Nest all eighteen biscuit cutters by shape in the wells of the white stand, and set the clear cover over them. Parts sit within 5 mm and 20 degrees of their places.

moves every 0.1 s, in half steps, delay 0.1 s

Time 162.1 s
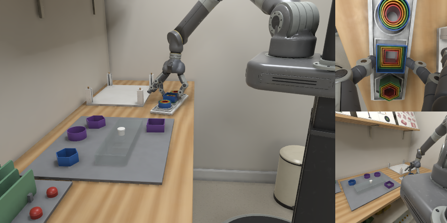C519 R502602602488598484406494534058t500458676i530608670m500539678r470610669e570467571

R498510499
R500506500
hold
hold
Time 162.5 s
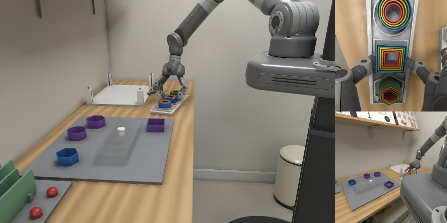C519 R502604602488598485406494534058t500458676i530608670m500539678r470610669e569468571

Rt500503500m500496499r500505497
Rt500501500m500499500r500502499
Rt500499500m500501500r500499500
Rt500498500m500502500r500498502
Rt500496500m500503500r500498502
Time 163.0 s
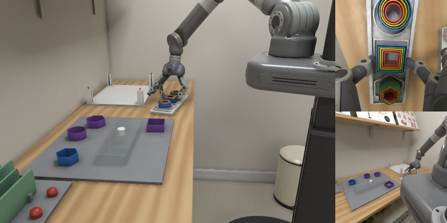C519 R502604602488598485406494534061t500457676i530608670m500541678r470609669e569468571

Rt500495500m500504500r500497502
Rt500495500i500508494m500505500r500507495
Ri500512491r500511491
Rt500498500i500513490r500513491
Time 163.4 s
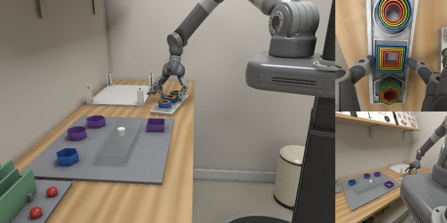C519 R502604602488598485406494534070t500452676i530614666m500545678r470612667e569468571

Ri500509492r500506495
R500496500i500506495r500505496
R500480500r500507494
R500460500
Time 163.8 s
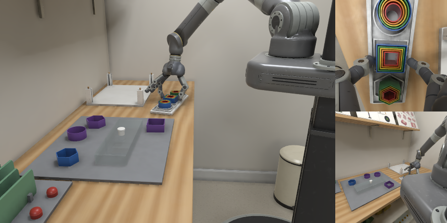C519 R502602602488598485406494534071t500452676i530624657m500546678r470621660e570467571

R498438496501500498500
R494426484501502498500r500502498
R475436458501504498500
R460458429501504498500
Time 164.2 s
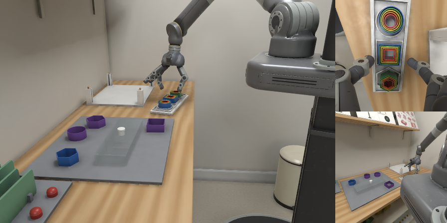C519 R500588598488598486407494535071t500451676i530624657m500546678r470623659e570456565

R448480415502502497500r500503497e468468465
R446494409504504498500
R446500406
R444500405503504499500
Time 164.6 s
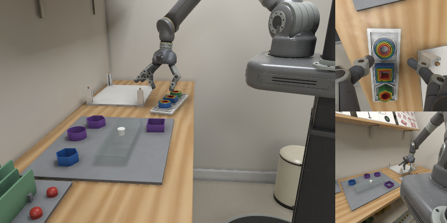C519 R488586578489599489408494538071t500451676i530624657m500546678r470622659e562450556

R444500405
R446500406503504499500
R446500406503504499500
R446498406503504499500
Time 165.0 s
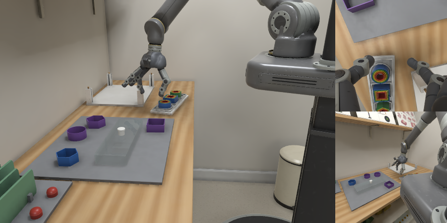C519 R476586557490599491409494541071t500451676i530624657m500546678r470622659e550447546

R446498406
R443498407503502499500
R445500408503504499500e452504453
R446500406503504499500
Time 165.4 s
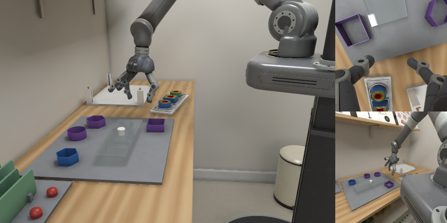C519 R464586537491599493410495543071t500451676i530624657m500546678r470622659e539446535

R446500406503504499500
R443498407503504499500
R444500405503504499500
R446500406503502499500
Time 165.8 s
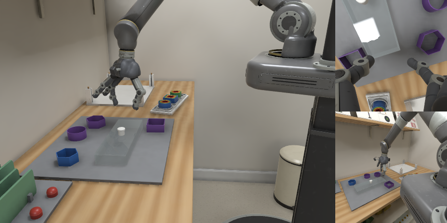C519 R451586516492600495411495546071t500451676i530624657m500546678r470622659e529448522

R446500406503502499500
R445500408503504499500
R446500406503504499500
R446498406503504499500e463530443
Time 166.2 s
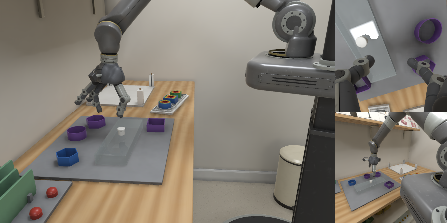C519 R439586496493600498413495548071t500451676i530624657m500546678r470622659e519453509

R446498406503504499500e464534444
R445500408503502499500e465538440
R444500405503502499500e465544435
R444500405503504499500e466550434
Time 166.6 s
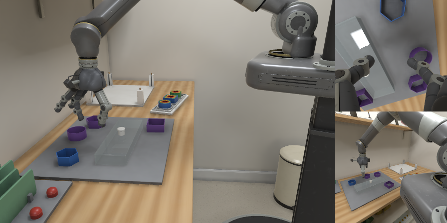C519 R427586475495600500414496551071t500451676i530624657m500546678r470622659e511462496

R445502408503504499500e469556433
R450510414503504499500e473562435
R463532436
R479550463502502501500
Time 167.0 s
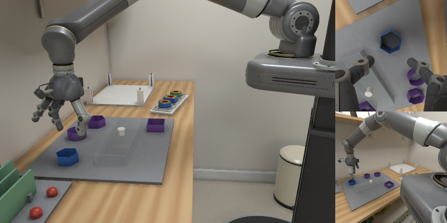C519 R417589457496600502415496553071t500451676i530624657m500546678r470622659e504476482

R490548486
R497534498
R500516500
R500504500
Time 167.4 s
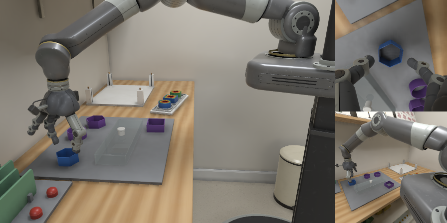C519 R415597455496600503416495554071t500451676i530624657m500546678r470622659e503483479

hold
hold
R502512501
R502524501
R500532500
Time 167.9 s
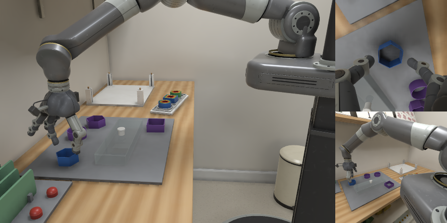C519 R416598455496600502416495554071t500451676i530624657m500546678r470622659e502484480

R500530500
R500524500
R502518501
R500510500
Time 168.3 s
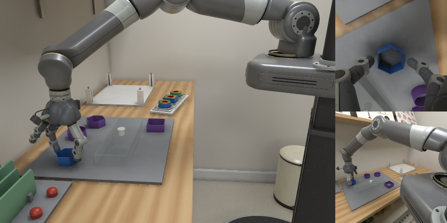C519 R416605455496600502416495554071t500451676i530624657m500546678r470622659e501488479

hold
hold
hold
Rt500505500m500495500r500502498
hold
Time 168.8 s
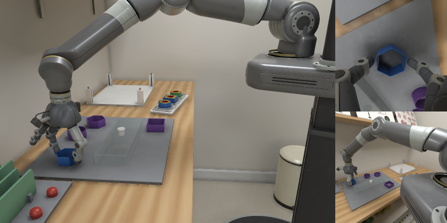C519 R415605455496600502416495554071t500451676i530624657m500546678r470622659e501488479

Rt500505500m500495500
Rt500505500m500495500
Rt500505500m500495500
Rt500505500m500494500
Rt500502500m500496499
Rt500503499i500494505m500494498r500499500
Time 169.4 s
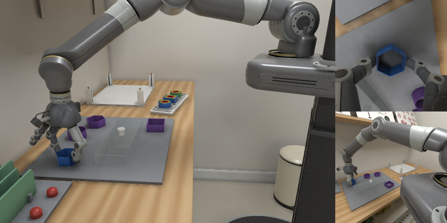C519 R415605455496600502416495554059t500458676i530624657m500540679r470621660e501488479

R502490501i500493506r500497502
R502470501t500504499i500492506m500494499r500497503
R501446503i500492506r500499501
R503426507i500492505
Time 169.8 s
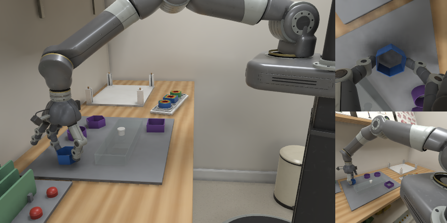C519 R416601455495600502416495554058t500458676i530617663m500539678r470615665e502484480

R516424527i500493505
R533438559501498498500
R548462585501496498500e530428561
R553484595500496500500
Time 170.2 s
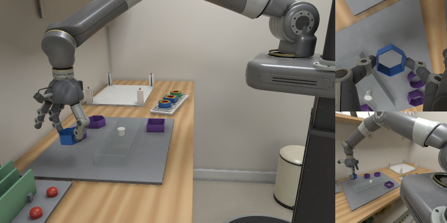C519 R420586464495600503415494553058t500458676i530609668m500539678r470616664e508468488

R554496598501496498500
R555498596499496497500
R555500596
R554500598501498498500
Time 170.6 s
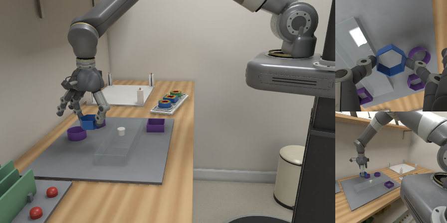C519 R432585485495600502413494550058t500458676i530609669m500539678r470616664e515457501

R555500596501496498500
R556500595
R555500596500496500500e536476559
R554500598500496500500
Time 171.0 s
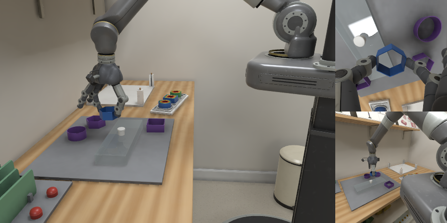C519 R444585506495600503412494548058t500458676i530609669m500539678r470616664e523450513

R555500599499496497500
R553498595
R553500595501498498500
R555500596501498498500
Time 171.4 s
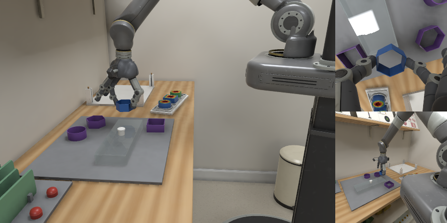C519 R456585528495600502411495545058t500458676i530609669m500539678r470616664e531447524

R555500596501496498500
R555500596500496500500
R555500596e544498554
R555498596500498500500
